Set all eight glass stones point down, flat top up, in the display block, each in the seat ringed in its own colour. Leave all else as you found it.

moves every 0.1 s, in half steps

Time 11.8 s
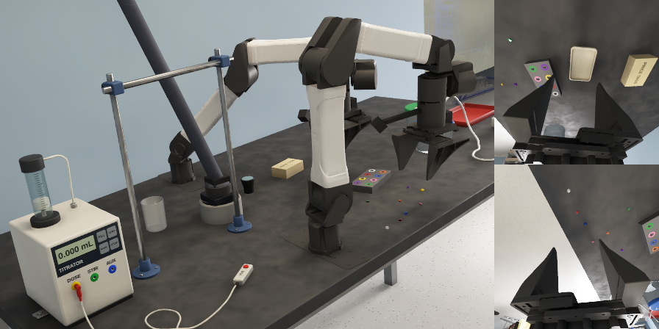C519 R581627547498600500442499581075 L542628600510599496443509581075

R500500500500500500460
R499506508499506506460
R497514520496514513460
R494528539491524521464
R492542562488530524500
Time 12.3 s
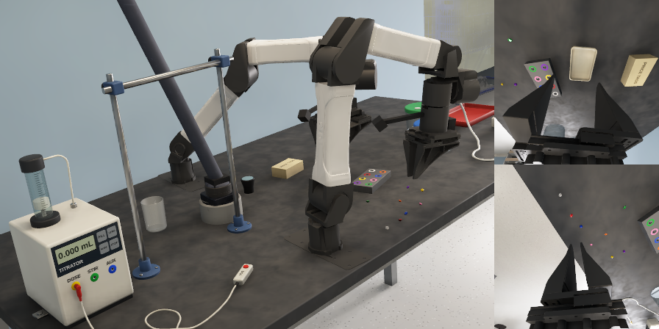C519 R580631552488599496451498587015 L542628600510599496443509581075

R487554579486534526500
R486560587483534528500
R487560581486526522500
R490554563492514511500
R490544539497506504500
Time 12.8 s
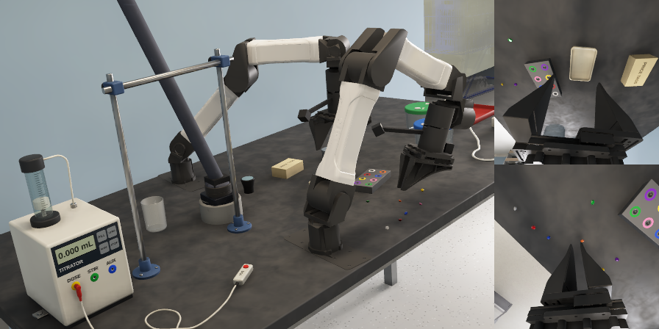C519 R577644569472596491470500595015 L542628600510599496443509581075

R491534519499502504500
R491524505497502504500
hold
hold
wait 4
R494512499502510500500
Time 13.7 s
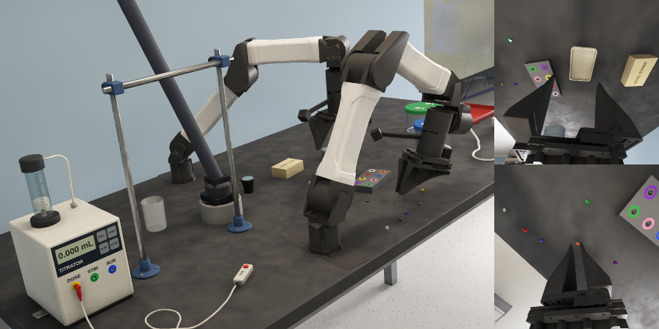C519 R576647571471595491471500596015 L542628600510599496443509581075

R494516497502518500500
R494518497502516500500
R498516500502512498500
R500514500502508500500
R500510500
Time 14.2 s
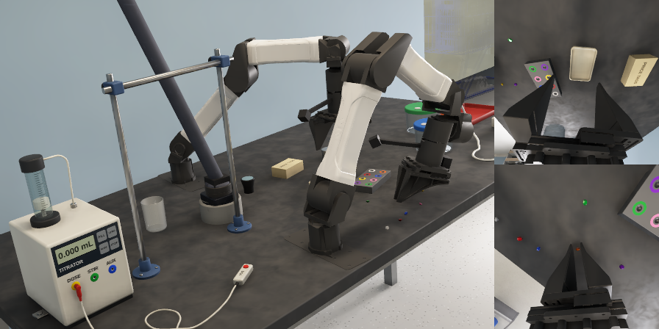C519 R575651570470595494480500598015 L542628600510599496443509581075

R500508500
R496510499
R496508499498502502500
R496510499
hold
hold
R498506500
R498504502500500500500
hold
R500504500
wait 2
R498502502500500500493
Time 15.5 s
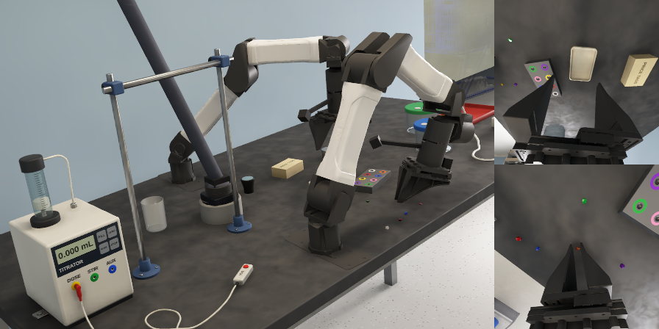C519 R575652570470595494481500598010 L542628600510599496443509581075

hold
hold
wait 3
R501486506501500496500 L496496513
R501470516503496492500 L491490531
R503460545507490481500 L481478556
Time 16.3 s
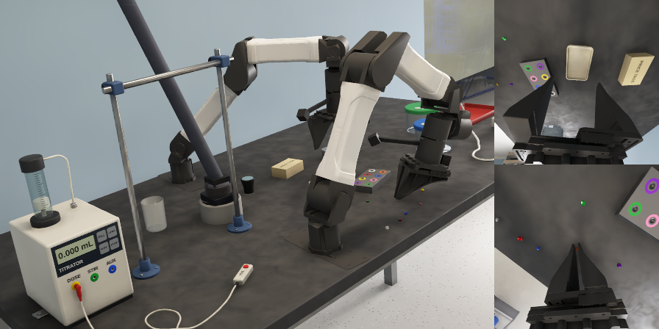C519 R575649572472596494479500598007 L541628604508600497442508581075

R505460578513486470500 L473466577
R503470606514482464500 L462458593
R501482620514478464500 L451460599
R498490625512478462500 L439464599
R497498619510480463500 L430470596
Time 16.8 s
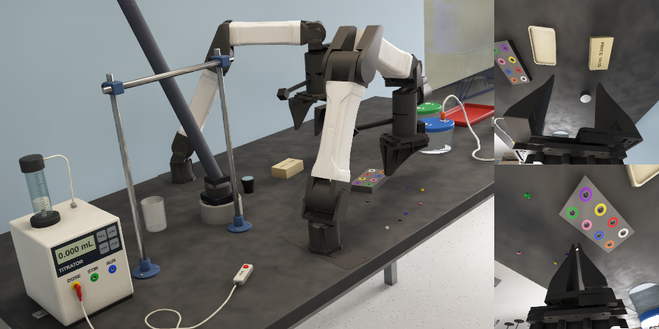C519 R575644598502600503462498593007 L529620628509600497442508581075

R492508596505484470500 L423476589
R492512574503488480500 L422482580
R494510548 L426488567
R499508530501498496500 L434492554
R501506516 L449494536
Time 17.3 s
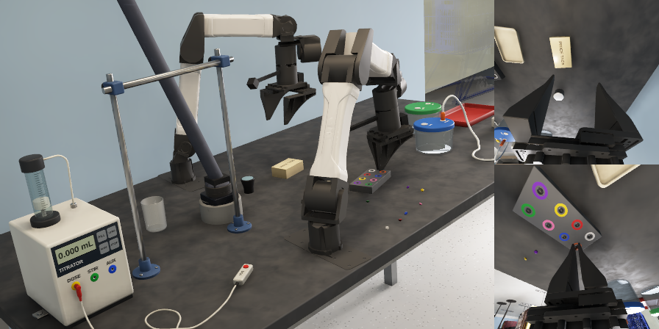C519 R574646611513599506455501589007 L511617645508600496442508581075

L470496521
L486500510
L497500504
hold
hold
R506510499498500500500
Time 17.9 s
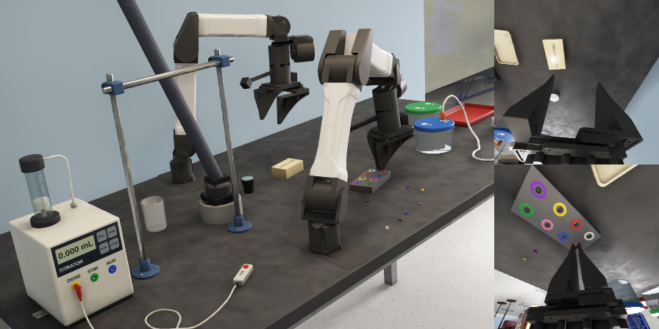C519 R574646611513599506455501589007 L508617647508600496442508581075

R509516495496500497500
R507518495
R503516494496500499500
hold
hold
R501512494496500501504
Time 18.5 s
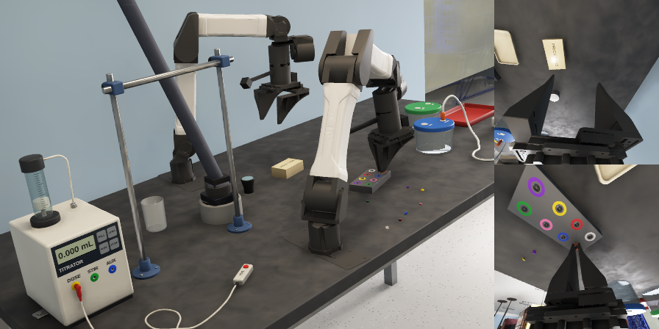C519 R575647611515599505455502589007 L508617647508600497442508581075

R501512494
hold
hold
hold
hold
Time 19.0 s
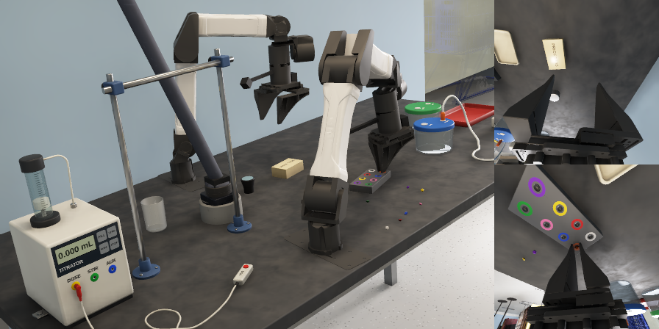C519 R575647611514599505455502589011 L508617647508600497442508581075

hold
R503492492500500502503
R506476487501502504500
R510470461500506510500
R517470436497510518500
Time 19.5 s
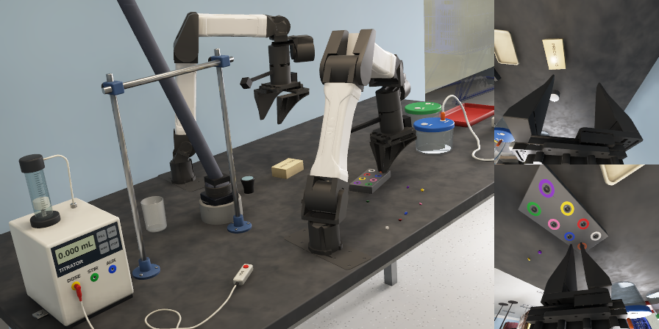C519 R575646607510599503457502590014 L508617647508600497442508581075

R523474409496514524500
R526484391495516530500
R524498378492516535500
R522506378490516537500
R520508388488516535500
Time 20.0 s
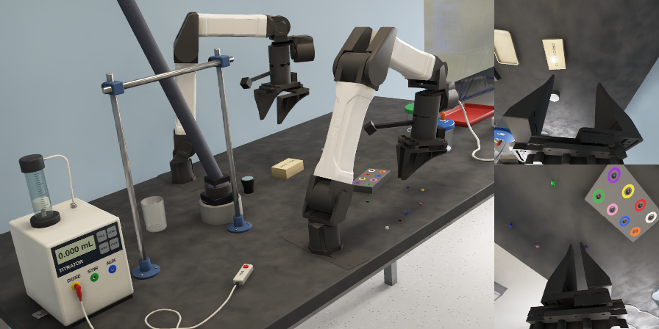C519 R582643582487599498469498595014 L508617647508600497442508581075

R521512400489514531500
R514524415490512525500
R508530437493506517500
R503528460
R500524478497500506500
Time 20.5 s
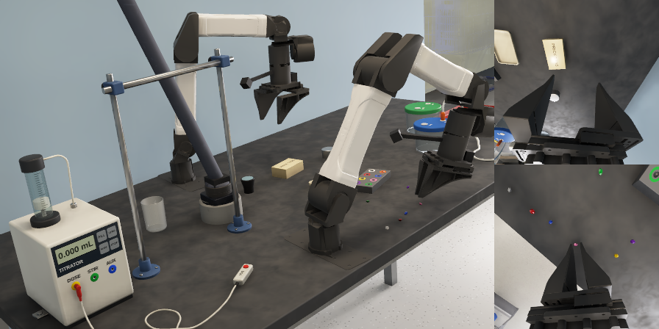C519 R586648564471595494477500597014 L508617647508600496442508581075

R498518489
hold
hold
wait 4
R496510497498504500500
R496512499496508497500
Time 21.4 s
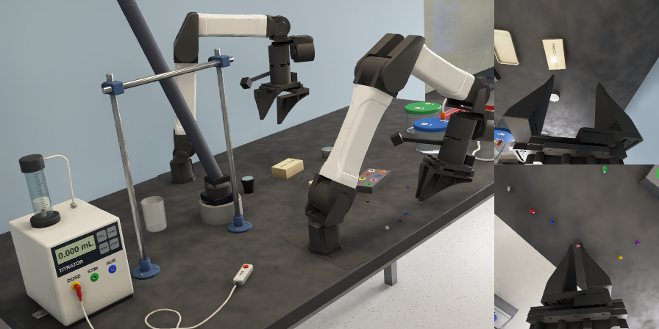C519 R586649563470595493479500598014 L508617647508600496442508581075

R494516499496508497500
R496518497496506499500
R498514498
R498510498
R498510500
R498510500500500502500
R498512498
R498512500
R500508502500500500500
R502504500
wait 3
R502504502500500500494
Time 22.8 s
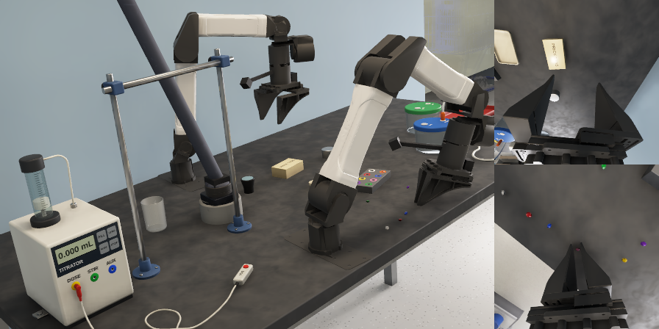C519 R585652563470595493482502598014 L508617647508600496442508581075

hold
R502504500
R502504500500500500497
hold
hold
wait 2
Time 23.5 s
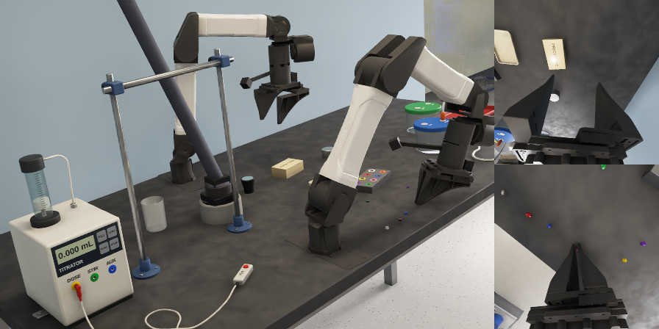C519 R585652563470595493482502598007 L508617647508600496442508581075

R499488504501500496500
R496472513503498492500
R480466533505494483500
R462468559508490473500
R446474584510486465500
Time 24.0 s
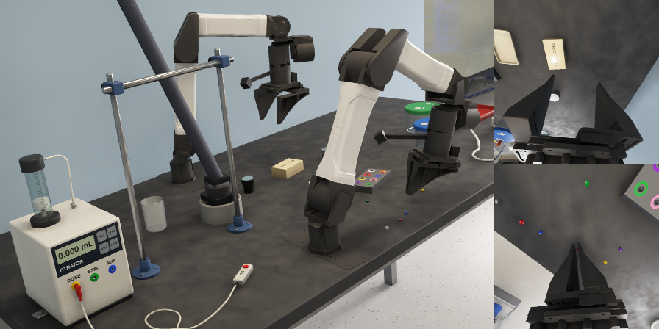C519 R580647572483598496477500597007 L508617647508600496442508581075

R441482600512486463500
R440488604510486461500
R446494594510488463500
R457498578507490471500
R465502563503492480500
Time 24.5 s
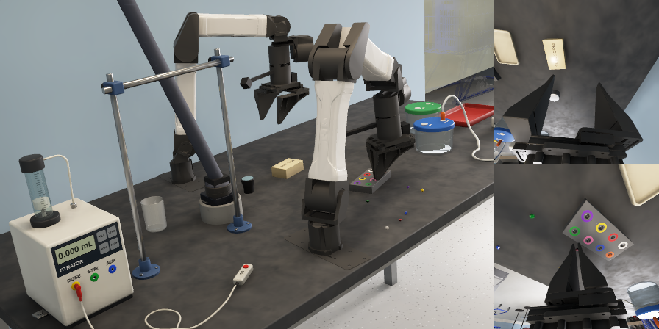C519 R568645594511599503467501594007 L508617647508600496442508581075

R479504541502496490500
R490506527
R498508514
hold
hold
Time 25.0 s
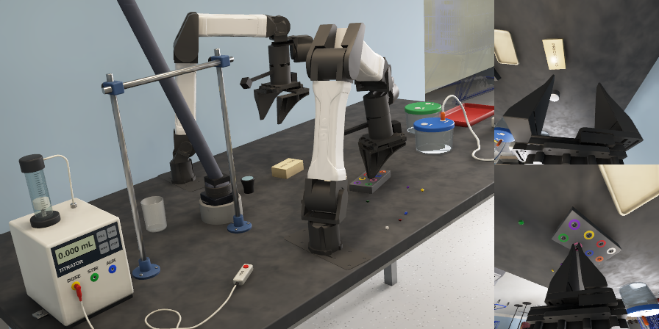C519 R565646598513599504466501594007 L508617647508600496442508581075

R503502507500502498500
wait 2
R504510501
R503518496498502500500
R501520494
hold
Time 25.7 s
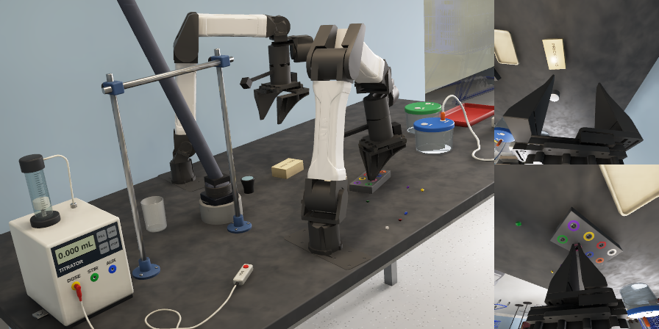C519 R566647598514599504466501594007 L508617647508600496442508581075

hold
R499512496496502499504
hold
hold
hold
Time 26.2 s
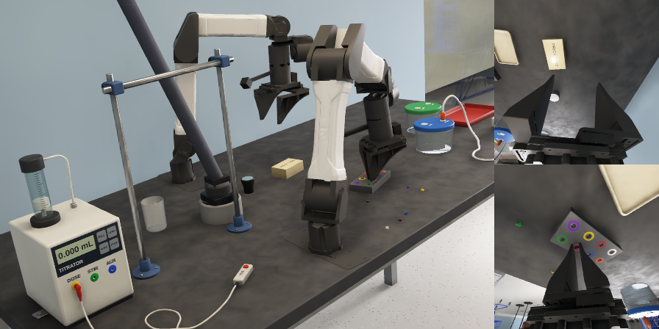C519 R566647598514599504467501594011 L508617647508600496442508581075

R501512494
hold
hold
hold
hold
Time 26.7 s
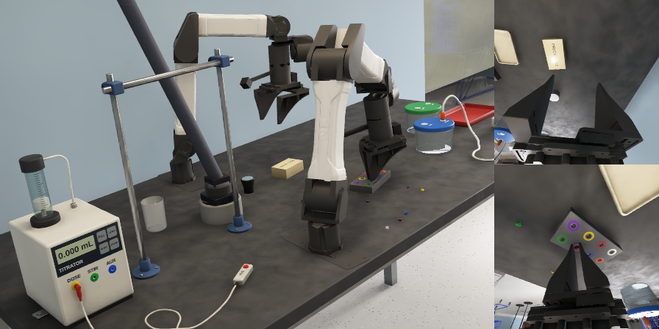C519 R566647598514599504467501594011 L508617647508600496442508581075

hold
hold
hold
hold
hold
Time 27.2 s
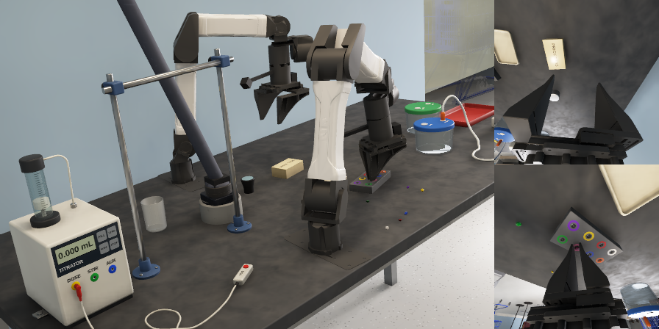C519 R566647598514599504467501594011 L508617647508600496442508581075

hold
hold
hold
hold
hold
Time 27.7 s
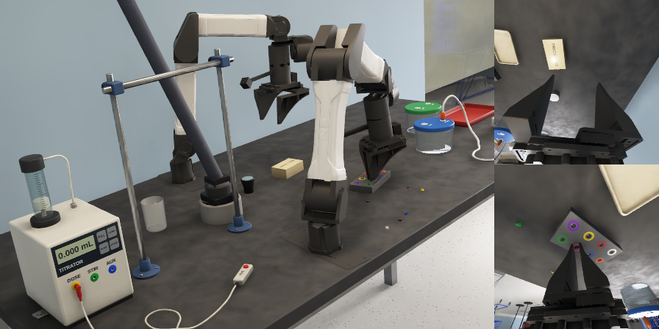C519 R566647598514599504467501594011 L508617647508600496442508581075

hold
hold
hold
hold
hold
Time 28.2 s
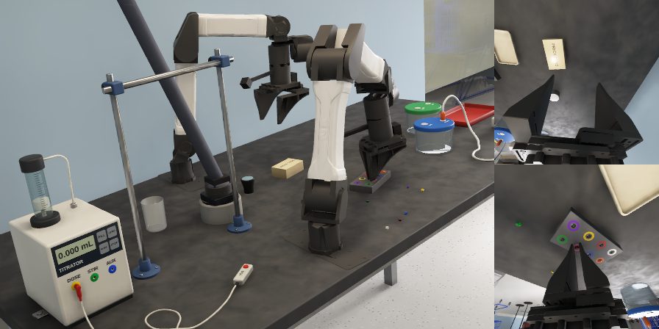C519 R566647598514599504467501594011 L508617647508600496442508581075

hold
hold
hold
hold
hold
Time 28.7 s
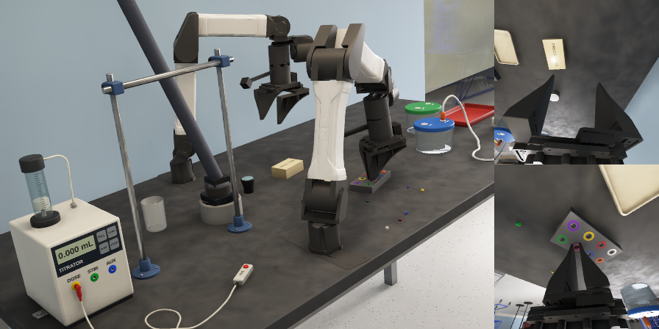C519 R566647598514599504467501594011 L508617647508600496442508581075

hold
hold
hold
hold
hold
